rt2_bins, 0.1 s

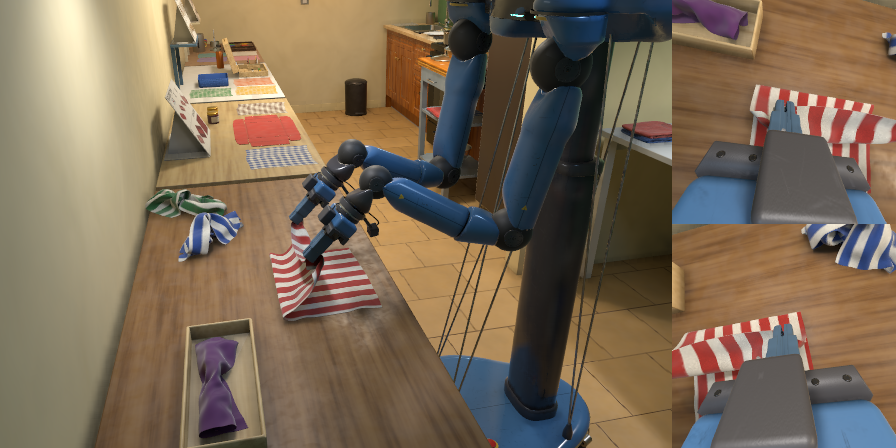R 580 -107 935, 69 0 -73, 0 -100 0, 2. L 575 104 935, 69 0 -73, 0 -100 0, 2. Base. Camera 734 1233 1540, -17 -89 -42, -98 20 -2

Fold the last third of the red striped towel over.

0 120 128 129 128 124 128 245 119 129 129 129 125 128 255 128 128 128
